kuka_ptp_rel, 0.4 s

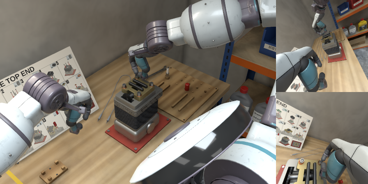R joints 24 133 15 123 89 -52 75, 668 -356 1048, -1 1 -100, 94 -34 -1, 0, tips 21 45 134, 27 70 136, 9 56 79. L joints 133 39 -76 119 90 -69 23, 616 -44 1047, 1 0 -100, -49 87 0, 12, tips 24 -35 134, 26 -81 136, 9 -54 93. Torso joints 289. Base. Camera -30 322 1786, 55 -53 -65, -70 -71 -1

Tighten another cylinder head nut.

R: PTP_REL {A1 -2.43, A2 -0.02, A3 3.76, A4 0.10, A5 -1.41, A6 -7.19, A7 9.03}
L: PTP_REL {A1 0.04, A2 0.06, A3 0.05, A4 0.00, A5 0.07, A6 -0.01, A7 -0.05}
